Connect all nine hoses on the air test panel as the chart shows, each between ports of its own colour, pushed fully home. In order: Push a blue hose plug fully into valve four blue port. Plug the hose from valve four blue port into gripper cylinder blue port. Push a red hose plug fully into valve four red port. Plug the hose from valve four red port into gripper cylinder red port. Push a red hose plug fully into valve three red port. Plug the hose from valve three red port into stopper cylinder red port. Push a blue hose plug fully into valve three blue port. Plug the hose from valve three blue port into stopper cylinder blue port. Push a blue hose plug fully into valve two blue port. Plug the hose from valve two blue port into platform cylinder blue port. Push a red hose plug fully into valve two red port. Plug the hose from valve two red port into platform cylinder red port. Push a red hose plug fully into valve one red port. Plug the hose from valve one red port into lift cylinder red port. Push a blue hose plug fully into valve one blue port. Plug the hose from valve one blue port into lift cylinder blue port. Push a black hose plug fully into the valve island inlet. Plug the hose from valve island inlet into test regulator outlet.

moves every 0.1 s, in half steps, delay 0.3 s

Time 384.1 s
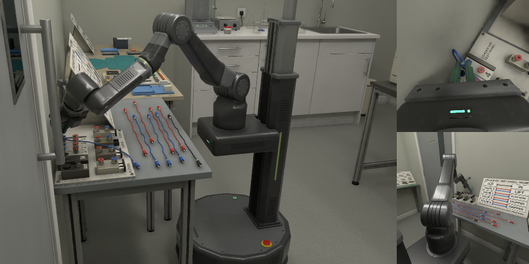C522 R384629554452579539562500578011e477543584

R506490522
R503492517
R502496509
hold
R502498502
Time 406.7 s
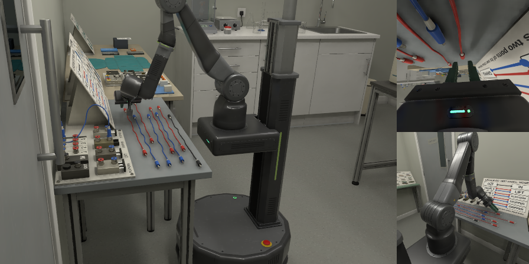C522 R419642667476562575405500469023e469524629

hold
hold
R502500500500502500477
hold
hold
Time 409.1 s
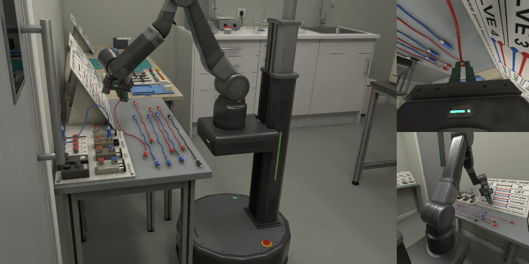C522 R423627644515587547405498533011e484515627

R515466409473554521500
R515466411475554524500
R515466411477554526500
R511466410481554527500
R505470411482554529500
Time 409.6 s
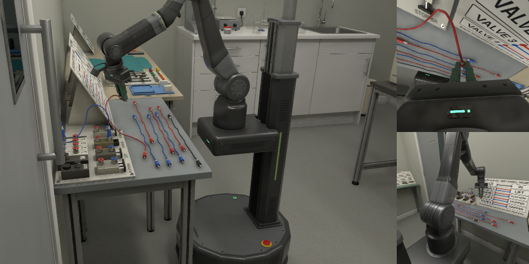C522 R427618620514598515432498573011e495509629

R496476414486554532500
R482484415490554533500
R470492415492552533500
R461496415496552534500
R461498415499552535500
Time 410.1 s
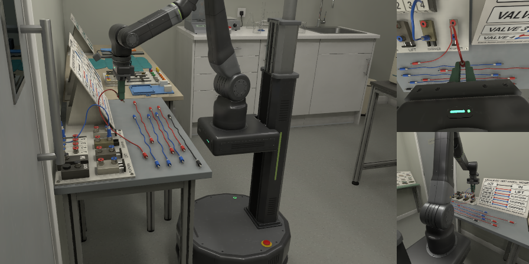C522 R427611597490599498476499597011e507505627

R459498415503552535500
R459496417506554534500
R457498418508554532500
R456502424510550531500
R450520452512538525500
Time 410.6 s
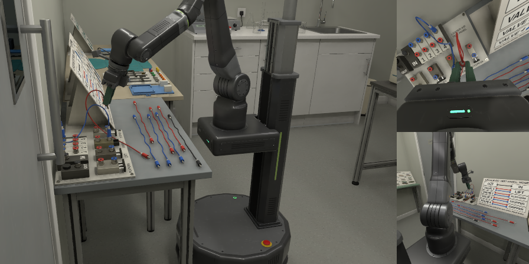C522 R418610576464593508519499598011e504508616

R445536479509528518500
R445544502504518511500
R451544509503512507500
R462542509503508505500
R470540506503506505500
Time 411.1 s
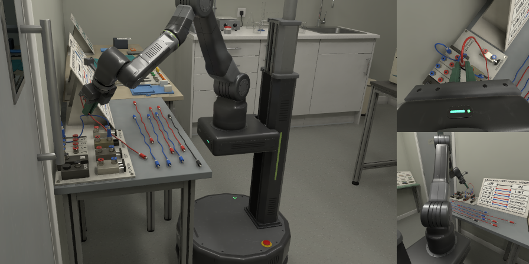C522 R403615560452580535558500582011e490526593

R483534505
R495526503
R502514502
R502504502
hold
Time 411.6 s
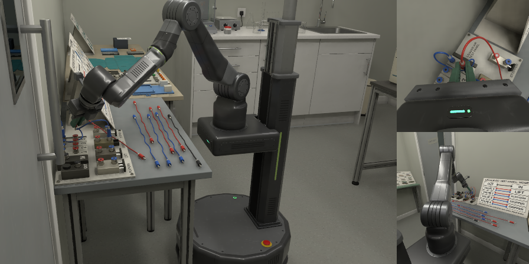C522 R395625562451578540563500578011e484533589

hold
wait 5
R500504502
R500508502
R500510502
R502510502
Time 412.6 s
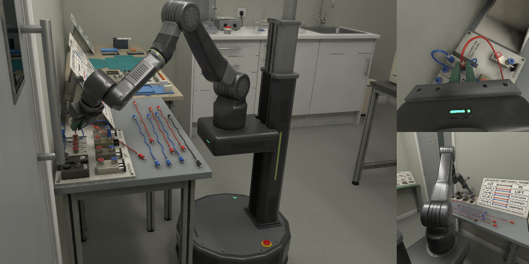C522 R395627562451578539562500578011e483533588

R502512502
R502512502
R502510502
hold
R502508502
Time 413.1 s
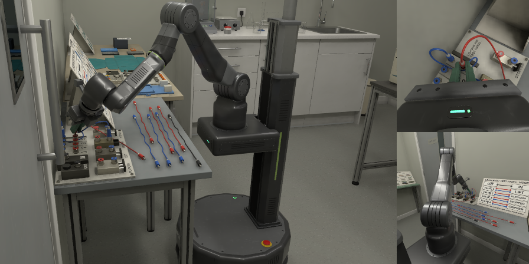C522 R395630562450577539562500578011e483534588

R502506502498500498500
hold
hold
R502512502
R504522503
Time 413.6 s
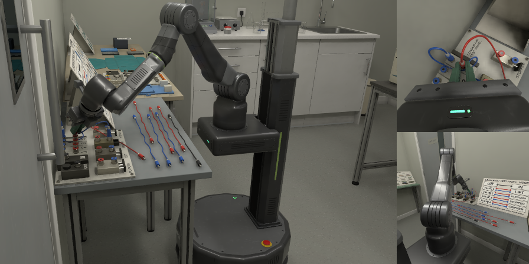C522 R395631562451578539562500578011e482535587

R504530503
R502534502
hold
R502524502
R502512502
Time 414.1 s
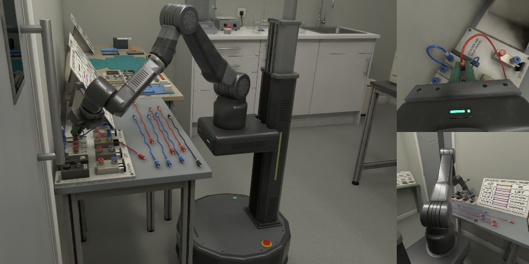C522 R395632562450577540562501578011e482536587

R502502502
R502498502
hold
hold
R504498503500500500512
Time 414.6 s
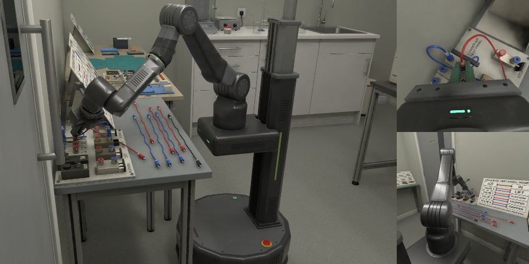C522 R395632562451578539562500578011e482536587

hold
hold
hold
hold
hold
hold
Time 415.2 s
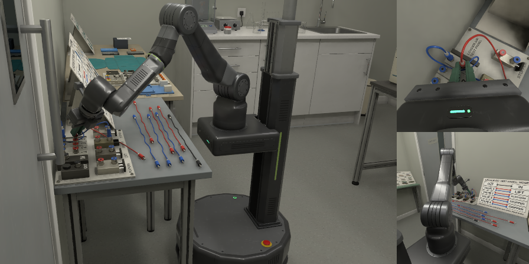C522 R395632562451578539562500578017e482535587

R509484494
R523464484
R535444476
R542434473498500498500
R547430480489502486500
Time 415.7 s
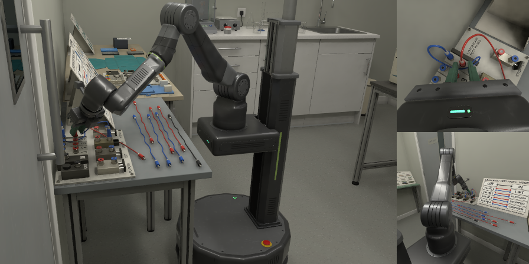C522 R397629560451578539562500578023e484534587

R550432493479506473500
R555446502468508463500
R558462505464508456500
R564480506462508454500
R571492503460508454500
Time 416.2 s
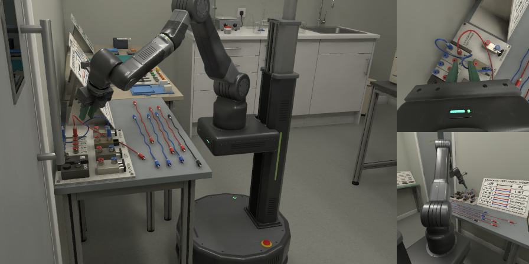C522 R410613556466590529565500576023e493523594

R575502500460508456500
R576504498460508456500
R573510500460508456500
R571514501457510457500
R562526504457510457500
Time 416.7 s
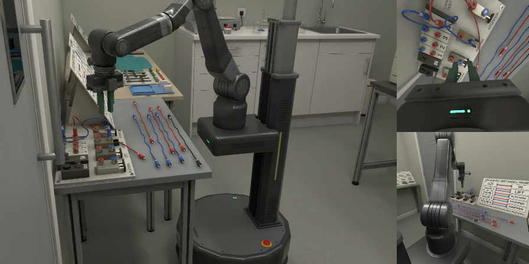C522 R426610556501600498569500572023e495517605

R554536506457508459500
R543550508457508459500
R537556509457508461500
R529548510464508467500
R521536508472506476500
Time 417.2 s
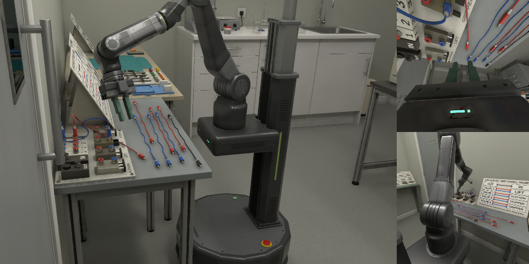C522 R443619556538582457575500566023e489515614

R513522507482504486500
R507510503491502492500
hold
hold
hold
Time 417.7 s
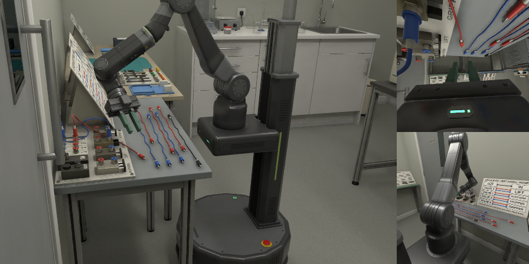C522 R448627557549562439578500563023e479521615

R510522492504500503500
R518542481505502505500
R526556472505504505500
R526556472505504505500
R523552476505504505500
R516542483504502503500
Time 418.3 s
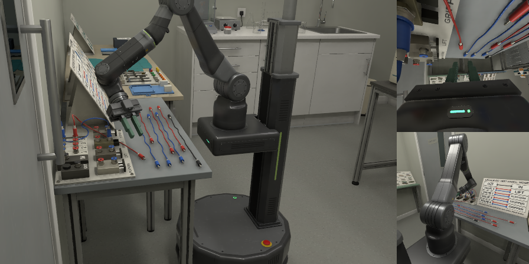C522 R450633554548564440578500562023e478523611

R512532490
R507526493
hold
R502504500
hold
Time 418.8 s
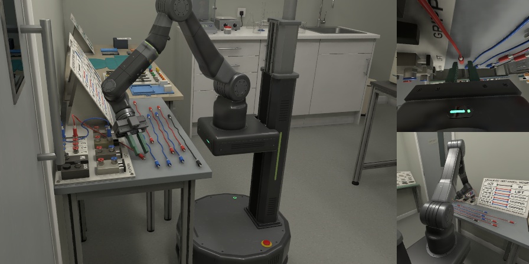C522 R455645549545567441580499561023e476528605

hold
R502500502500500500477
hold
hold
hold
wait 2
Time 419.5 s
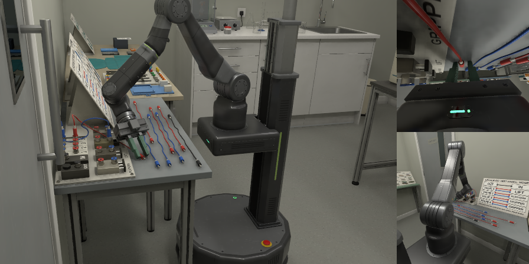C522 R455646548545567441580499560012e475528605

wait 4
R502478500505500505500
R502456502512500511500
R497440506526498521500
R490436510539496530500
R479434516544496535500
R469434523546498537500
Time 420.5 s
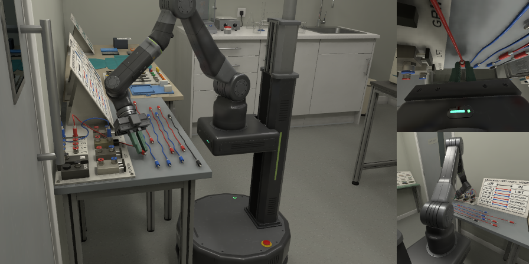C522 R455639549540575448579499561011e484521607

R463436525547498540500
R461438525547498540500
R453446523547498540500
R445454522547498540500
R436466516547496542500
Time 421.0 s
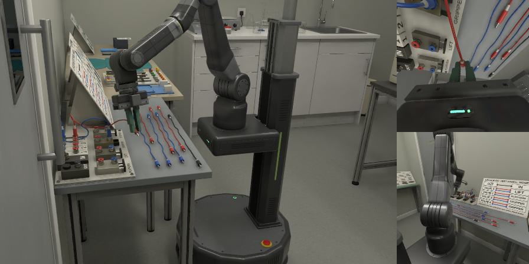C522 R447622554512598486578499563011e501512609

R428476513547496542500
R422482512547498542500
R422486514545498539500
R427502519542496537500
R437522522535496531500
